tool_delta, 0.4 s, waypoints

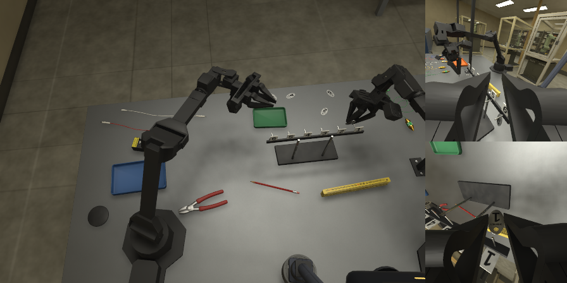R 409 951 587, -45 84 -31, 87 49 6, 21. L 125 817 578, 84 5 -54, -53 -14 -83, 16. Camera 1094, -6 87 48, 100 7 0

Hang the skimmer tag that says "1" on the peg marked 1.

R498497500502498500499 L500500500500500500500
